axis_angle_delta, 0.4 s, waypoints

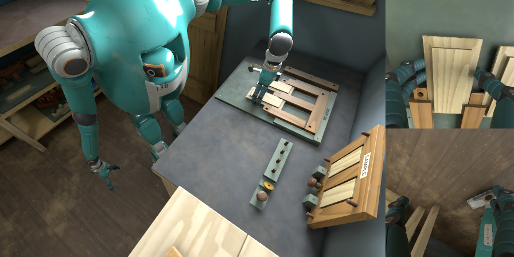R -34 -403 358, 23 4 -97, -78 61 -16, 126, tips 0 -75 146, 12 74 147, -12 74 147. L 389 287 878, 2 -1 -100, -18 98 -1, 72, tips 0 46 145, 12 -43 146, -12 -43 146. Base. Camera 577 -313 1461, -40 39 -83, 71 70 -1

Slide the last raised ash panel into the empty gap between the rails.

right position: 0.0 0.0 0.0; rotation: 0.03 -1.00 -0.09 0.5
left position: 0.7 0.1 0.0; rotation: -0.81 -0.58 -0.11 0.2; gripper: 5.7; thumb: 0.0 -3.2 -0.6; index: 0.0 2.7 -0.5; middle: 0.0 2.7 -0.5
base: 0.0 0.0 0.0
